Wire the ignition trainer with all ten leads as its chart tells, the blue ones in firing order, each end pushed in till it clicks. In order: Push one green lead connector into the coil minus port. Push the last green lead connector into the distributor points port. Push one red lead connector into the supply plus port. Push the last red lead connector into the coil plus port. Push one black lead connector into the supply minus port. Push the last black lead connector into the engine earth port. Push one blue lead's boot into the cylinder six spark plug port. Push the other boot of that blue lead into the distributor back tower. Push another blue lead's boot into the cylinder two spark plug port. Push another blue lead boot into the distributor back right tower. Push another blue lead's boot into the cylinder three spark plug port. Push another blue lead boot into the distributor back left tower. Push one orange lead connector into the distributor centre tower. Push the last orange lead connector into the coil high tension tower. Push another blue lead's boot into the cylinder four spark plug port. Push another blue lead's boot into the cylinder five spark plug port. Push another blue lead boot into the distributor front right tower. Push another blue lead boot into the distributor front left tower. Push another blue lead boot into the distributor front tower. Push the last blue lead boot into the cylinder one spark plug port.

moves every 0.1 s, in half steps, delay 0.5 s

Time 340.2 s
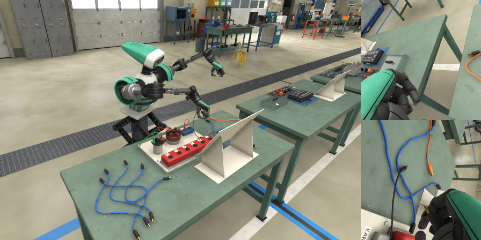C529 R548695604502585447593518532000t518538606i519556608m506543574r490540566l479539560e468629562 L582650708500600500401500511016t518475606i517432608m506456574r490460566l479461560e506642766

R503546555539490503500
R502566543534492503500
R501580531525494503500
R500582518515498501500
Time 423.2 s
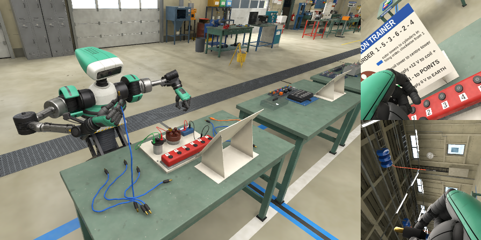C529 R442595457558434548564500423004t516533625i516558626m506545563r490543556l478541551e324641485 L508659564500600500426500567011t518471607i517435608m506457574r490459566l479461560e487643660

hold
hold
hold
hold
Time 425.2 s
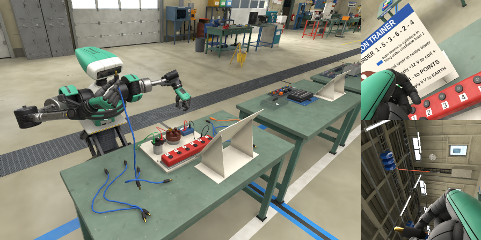C529 R437576456558433547563500422004t516533625i516558626m506545563r490543556l478541551e320634487 L508659564500600500426500567011t518471607i517435608m506457574r490459566l479461560e487642660

hold
hold
hold
hold
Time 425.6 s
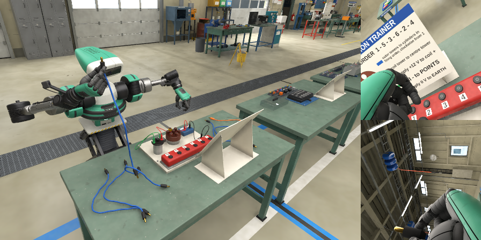C529 R426565457558433547563500422004t516533625i516558626m506545563r490543556l478541551e313629490 L508659564500600500426500567011t518471607i517435608m506457574r490459566l479461560e487642660

R499498502
hold
hold
hold
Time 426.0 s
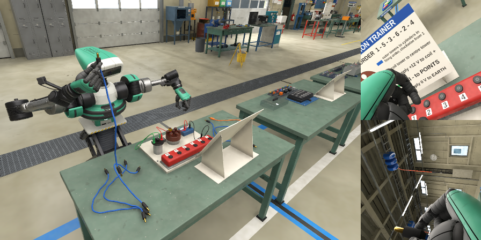C529 R425563457558433547563500422004t516533625i516558626m506545563r490543556l478541551e313629490 L508659564500600500426500567011t518471607i517435608m506457574r490459566l479461560e487642660

hold
hold
hold
hold
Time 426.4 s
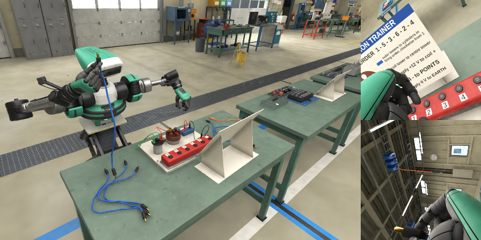C529 R425563458558433547563500422004t516533625i516558626m506545563r490543556l478541551e313629490 L508659564500600500426500567011t518471607i517435608m506457574r490459566l479461560e487642660

hold
hold
hold
hold
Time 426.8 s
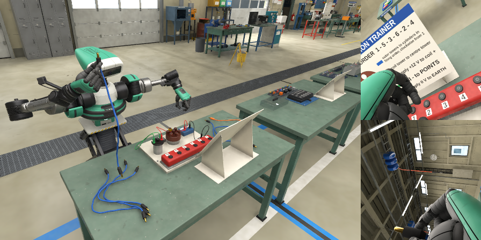C529 R425563458558433547563500422004t516533625i516558626m506545563r490543556l478541551e313629490 L508659564500600500426500567011t518471607i517435608m506457574r490459566l479461560e487642660

hold
R503504504490502493500
R506510505480506486500
R515524509471508477500
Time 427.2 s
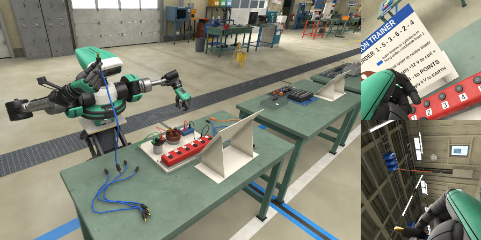C529 R425563458558433547563500422004t516533625i516558626m506545563r490543556l478541551e313629490 L508659564500600500426500567011t518471607i517435608m506457574r490459566l479461560e487642660

R522538515464512470500e545536479
R529550518460514468500
R532554522459514470500
R534556527458512471500
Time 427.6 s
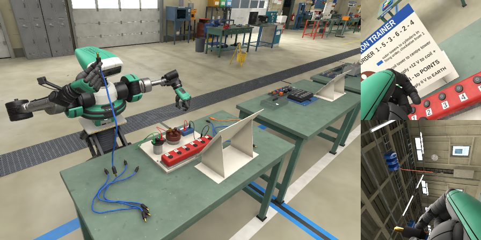C529 R425564458556434550562494422004t516533625i516558626m506545563r490543556l478541551e315631489 L508659564500600500426500567011t518471607i517435608m506457574r490459566l479461560e487642660

R536560528459510474500
R536560528459510474500
R536562528458512476500
R535562530457512478500t499517494i503484494
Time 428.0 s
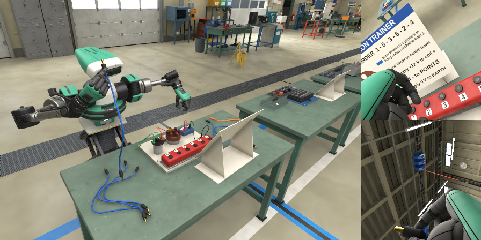C529 R430573462549439563551462423004t516533625i516558626m506545563r490543556l478541551e325639485 L508659564500600500426500567011t518471607i517435608m506457574r490459566l479461560e487643660

R535560530457512478500
R535558530457512480500e567504507
R535558530457512480500e563500512
R534558531456512481500
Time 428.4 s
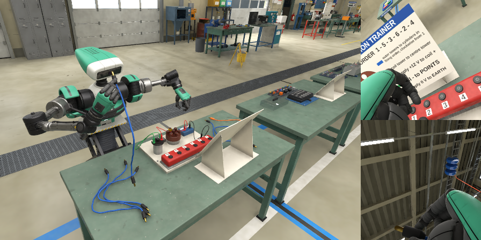C529 R438586469544452576535431436004t517533625i516558626m506545563r490543556l478541551e339644483 L508659564500600500426500567011t518471607i517435608m506457574r490459566l479461560e487643660

R535560530455512483500t499515495i502486495
R535558530455512483500t499516495i502485495
R534558531455512483500t499517494i502484494
R534558531454512485500
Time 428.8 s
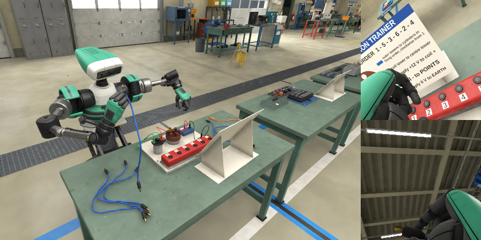C529 R445600475546471584518410460004t517533625i516558626m506545563r490543556l478541551e352646485 L508659564500600500426500567011t518471607i517435608m506457574r490459566l479461560e487643660

R533558533453512487500
R533558533452512489500
R533558533452512489500
R533558533452512489500
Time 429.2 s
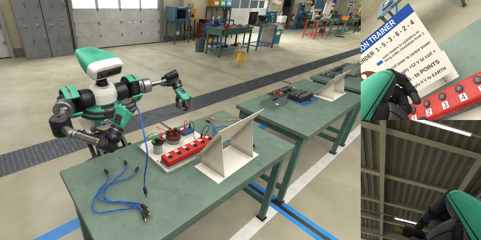C529 R453614482552494585503400491004t517533625i516558626m506545563r490543556l478541551e364647489 L508659564500600500426500567011t518471607i517435608m506457574r490459566l479461560e487643660

R533558533454512489500
R532560535453512491500
R534562536452514493500e481478493
R534564536452514493500e481474493
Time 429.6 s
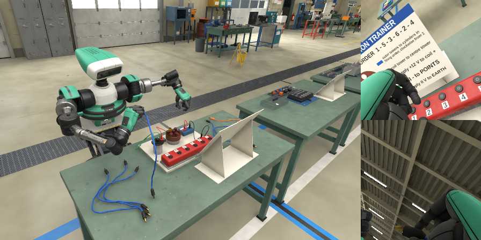C529 R461628488560518578495403526004t517533625i516558626m506545563r490543556l478541551e371646492 L508659564500600500426500567011t518471607i517435608m506457574r490459566l479461560e487643660

R533564538453512496500
R535566539453512496500
R538568538453514496500
R538568538454512498500
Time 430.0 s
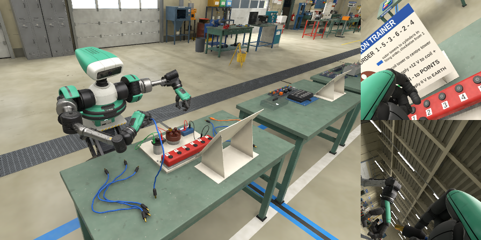C529 R469642495568538563492419558004t517533625i516558626m506545563r490543556l478541551e370643491 L508659564500600500426500567011t518471607i517435608m506457574r490459566l479461560e487643660

R537570539454512498500
R537574539454512498500
R535578539455512501500
R534582536457512502500
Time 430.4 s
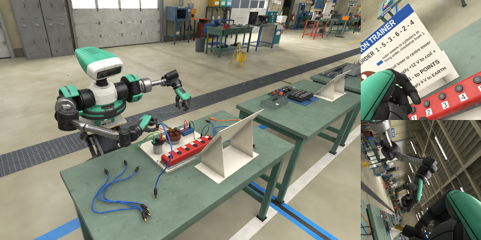C529 R477657502574554540496444583004t516533625i516558626m506545563r490543556l478541551e367639491 L508659564500600500426500567011t518471607i517435608m506457574r490459566l479461560e487643660

R532584535462512502500
R525582527473508501500
R517572519487504500500
R511558510495502502500
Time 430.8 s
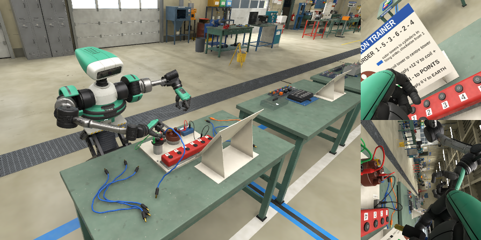C529 R485673510577562513504475597004t516533625i516558626m506545563r490543556l478541551e369636492 L508659564500600500426500567011t518471607i517435608m506457574r490459566l479461560e487643660

R505540504t499514496i503485495e511514505
R501518503t499510498i502490497e505504503
Rt499508498i502491497l501500501
Ri501491497m500500501
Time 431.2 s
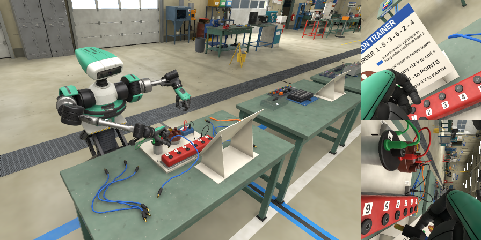C529 R491691515577564493510499600004t516533624i516558626m506545563r490543556l478541551e374637495 L508659564500600500426500567011t518471607i517435608m506457574r490459566l479461560e487643660

Rr500499501
R500500500t500509497
R501500498501500498500
R503502493501500494500
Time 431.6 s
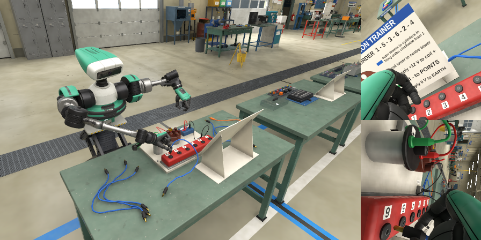C529 R493698516576564492511500599004t515533625i516559626m506545563r490543556l478541551e376639495 L508659564500600500426500567011t518471607i517435608m506457574r490459566l479461560e487643660

R507504486502500490500
R506504487
hold
hold
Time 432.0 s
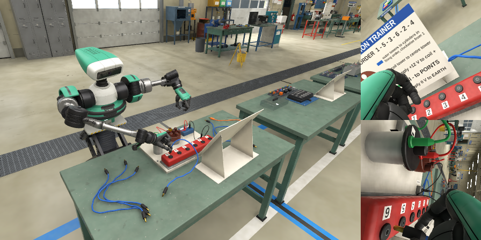C529 R493698516576564492511500599004t515533625i516559626m506545564r490542557l478541552e376639495 L508659564500600500426500567011t518471607i517435608m506457574r490459566l479461560e487643660

hold
Rt501509498m500499501l500500501
hold
hold
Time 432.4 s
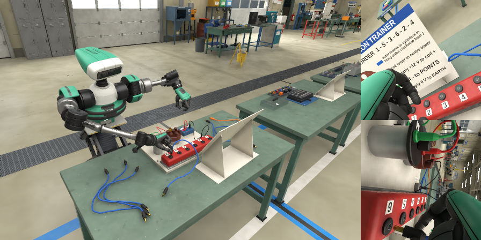C529 R494699514579561493511498599004t515533625i516559626m506545564r490542557l478541552e376643495 L508659564500600500426500567011t518471607i517435608m506457574r490459566l479461560e487643660

hold
hold
hold
hold
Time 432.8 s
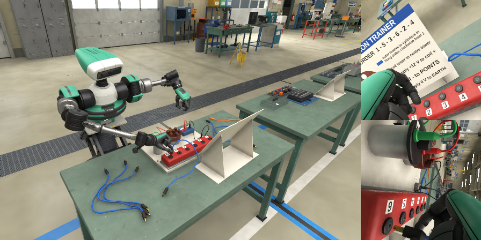C529 R494699514579561493511498599004t515533625i516559626m506544564r490542557l478541552e376643495 L508659564500600500426500567011t518471607i517435608m506457574r490459566l479461560e487643660

R500500500498500499500
R499504502494500499500
R497506501491500500500
R499504502493498501500
R499504502496500500500
R499506502
R500506500
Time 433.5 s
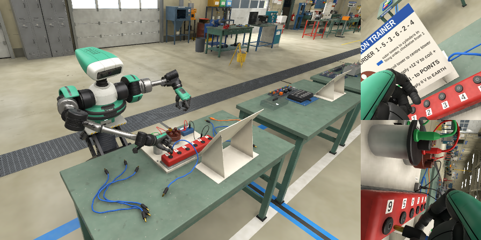C529 R494699514579561492511499599004t515533625i516559626m506544565r490542557l478541552e376642495 L508659564500600500426500567011t518471607i517435608m506457574r490459566l479461560e487643660

R500508500
R498506499
R496502498t502509497
R495500497
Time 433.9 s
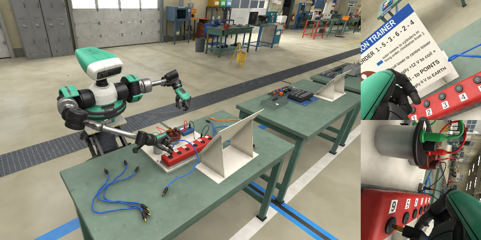C529 R494700514579560490510504599004t515533625i516559626m506544565r490542557l478541552e376641495 L508659564500600500426500567011t518471607i517435608m506457574r490459566l479461560e487643660

R495502497
R496504498
R497506501
R497506501t500510498i501489497m500501500
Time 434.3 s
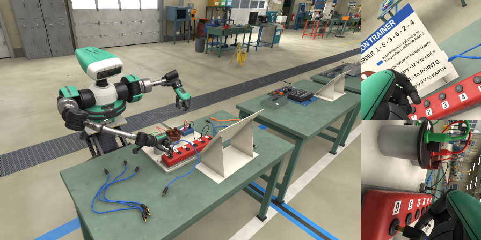C529 R493701514579560489511504599004t515533625i516559626m506544565r490542557l478541552e376642495 L508659564500600500426500567011t518471607i517435608m506457574r490459566l479461560e487643660

R498508499t501512497i502488496m500501499r499501499l500500499
R500510500t501513496i502486495
R500510500t503514496i503485495m500500499
R500508500t503516495i503483494m500500499r500500499
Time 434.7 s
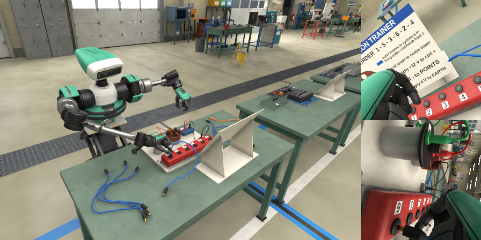C529 R493702514579560489511504599004t516533624i516559626m506544565r490542557l478541552e375642494 L508659564500600500426500567011t518471607i517435608m506457574r490459566l479461560e487643660

R500504500
Rt502516495
hold
hold
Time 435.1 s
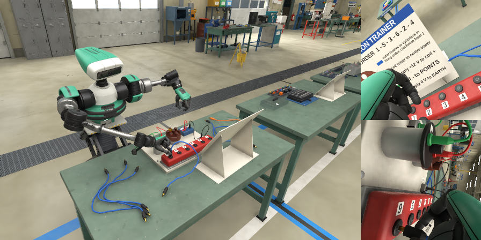C529 R492703514579560489511504599004t516533625i516559626m506545564r490543557l478541552e375643494 L508659564500600500426500567011t518471607i517435608m506457574r490459566l479461560e487643660

hold
hold
Rt503524491i505475489m500500501
Rt504536483i507465480
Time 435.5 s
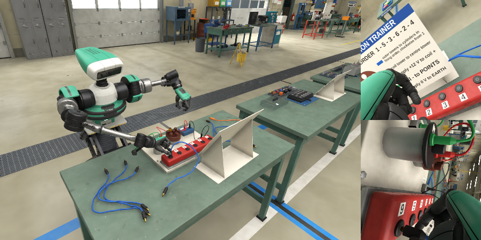C529 R492703514579560489511504599004t516533625i516559626m506545563r490543556l478541551e375643494 L508659564500600500426500567011t518471607i517435608m506457574r490459566l479461560e487643660

R500504500499496502500t504537482i508463479
R501506498499490502500m500500499
R499508497500486500500
R500508496500484500500
R500510496500482500500
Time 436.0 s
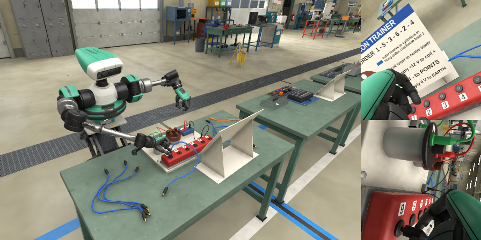C529 R492703514579560489511504599003t516534624i516558626m507545564r490543556l478541551e375643494 L508659564500600500426500567011t518471607i517435608m506457574r490459566l479461560e487643660

R500512496500484500500
R500512496500484500500
R501512494499484502500
R503514495499484502500
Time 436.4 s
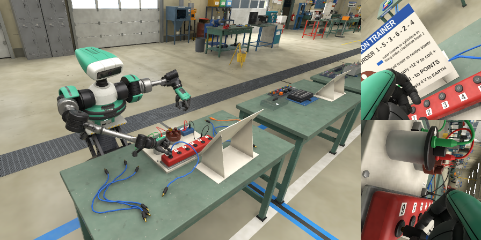C529 R492704514580560496502504600002t516534624i516558626m507545563r490543556l478541551e377645495 L508659564500600500426500567011t518471607i517435608m506457574r490459566l479461560e487643660

R503516495499484502500
R501516494499482502500
R503518493499482502500
R503520495499486502500
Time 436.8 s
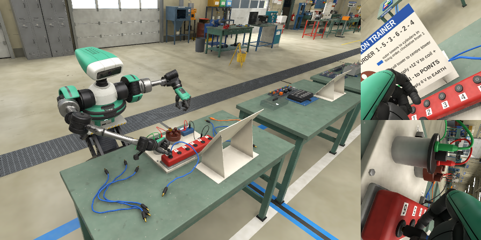C529 R492704514580560506490504599002t515535624i516558626m507545563r490543556l478541551e380649497 L508659564500600500426500567011t518471607i517435608m506457574r490459566l479461560e487643660

R503520495
R503516495
R502518496
hold
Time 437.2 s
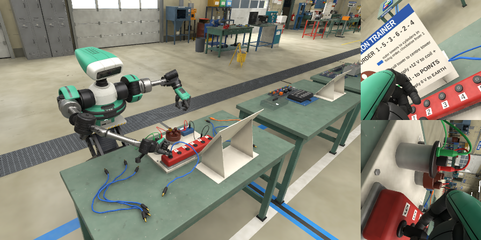C529 R492705513578560516477504597002t515535624i516559626m507545563r490543556l478541551e385652501 L508659565500600500426500567011t518471607i517435608m506457574r490459566l479461560e487643660

R503518495
hold
hold
Li500500502
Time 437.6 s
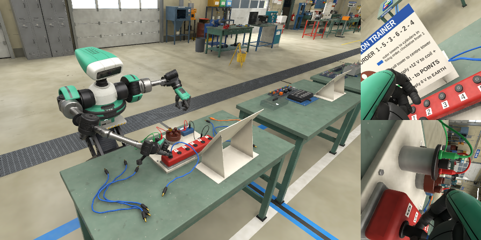C529 R492706513578560518474504597002t515535624i516559626m507545563r490543556l478541551e387654503 L508659565500600499426500567011t518471607i517435608m506457574r490459566l479461560e487643660

Lt500505508i498492510
Lt501518516i497478516
Lt499533516i498469514
Lt500532509i500470505
Lt498523501
Lt498510498i501492498
Lt498505498
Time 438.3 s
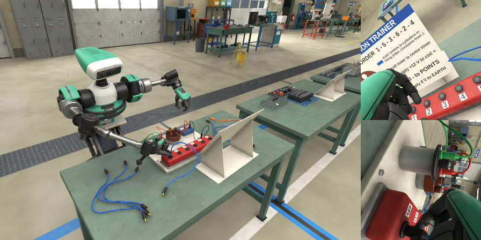C529 R492706513578560519474504597002t515535624i516559626m507545563r490543556l478541551e387654503 L508659565500600499426500567016t518474611i516430615m506456574r490459566l479461560e487643660

hold
Lt499501500
hold
hold
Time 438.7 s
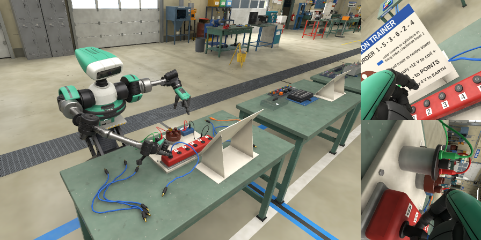C529 R492706513578560519474504597002t515535624i516559626m507545563r490543556l478541551e387654503 L508659565500600499426500567069t517510624i515396624m506456574r490459566l479461560e487643660

hold
hold
hold
hold
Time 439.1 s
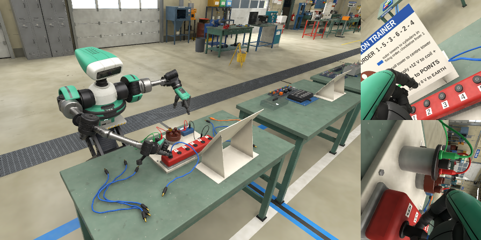C529 R492706513578560519474504597002t515535624i516559626m507545563r490543556l478541551e387654503 L508659565500600499426500567072t515513623i516394623m506456574r490459566l479461560e487643660

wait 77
R504510497t504528488i506470486 Lt500498501i499509502
R500500496t501510497i502489497 Lt500492501i499515502
R485484491t500499500i500501500 Lt500489501i500517501
R467466486i500501500 Lt500488500i500512500
R449434481t499498499i500501499 Lt500488500i500511500
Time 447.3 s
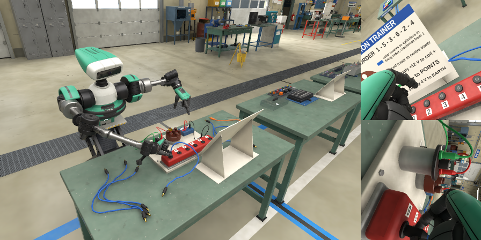C529 R492706513578560519474504597002t515535624i516559626m507545563r490543556l478541551e387654503 L508659565500600499426500567072t515512623i516394623m506456574r490459566l479461560e487643660

R443412480501502498500t499496500i499503499m500500502r500499501l500499501 Lt500488500i500513500
R457412478508516493500t500492500i499508499r500499504l501499504e428446461 Lt500486500i500512500
R473422474515532487500i499506500m500499507l500499503 L499504497t500488500i500512500
R482438467518540484500i500504500m500499504r500499507l501498503 L498514477497494505500t500489500i500505500
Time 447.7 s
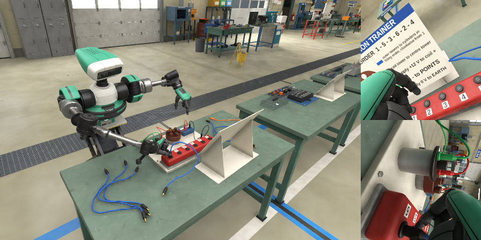C529 R489703512577561518474504597003t515535624i516560626m507545563r490543556l478541551e382650499 L509659564499600500426500567052t515501624i515412625m506456574r490459566l479461560e487643660

R485450462519542483500m500499507l501499504 L494524453494486508500t500491500i500505500
R487460456519544483500m500500505r500499505l501499504 L488534426493484510500t500501500
R486468454521544483500m500500505r500500502l500501503 L484540408493484510500t501494499i502512498m500500498r500500498l500500499
R485472453523544484500r500500501l500500502 L482540398493484510500t500497500i500501500m499500500r500501500l501500500
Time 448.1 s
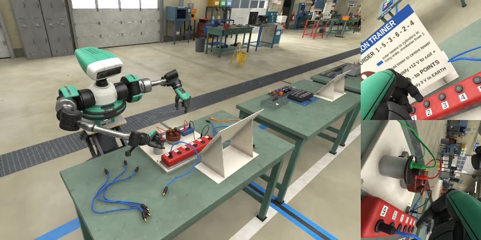C529 R480685506582556511487500599013t515528624i515567625m507544566r490542559l478540554e366639490 L508659564500600499426500567029t515485624i515427625m506456574r490459566l479461560e487643660

R481476451523544484500r500500501 L481536394492486507500m500500501
R477476450522544486500 L480530393494488504500t500497500i499500500m500500501e515490403
R473476450524542487500 L478526392496488503500t500499500i500498500e507484397
R468476450526542488500 L479520390496490503500i500498500r500499500
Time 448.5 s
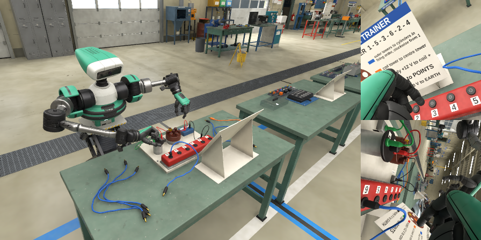C529 R478675496589545490518486597014t515526624i515568625m507543573r490540565l479539559e350640485 L505666550493600495420497559020t515480624i515433625m507456574r490459566l479461560e492641649

R461476451525542490500 L479520390495492502500
R457476451525540490500 L479522390495492502500
R451474453527540490500 L479524390495492502500
R444474454528540493500 L480528393495492502500
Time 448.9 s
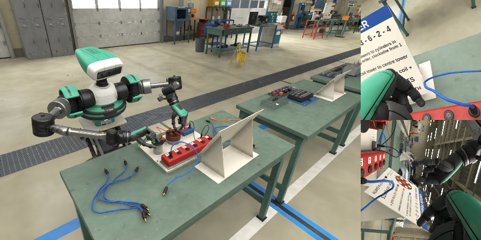C529 R473670485586540468546467582015t515526624i515568625m507543574r490540566l478539560e338646483 L502672527490599491414496551014t515475624i515434625m506457574r490460566l479461560e495639628

R440472454527538495500 L481536396495492502500e463508405
R436472457529536496500 L481546400494492499500
R436470459530536497500 L481556405492494498500
R433470460530536497500 L482568412492494498500
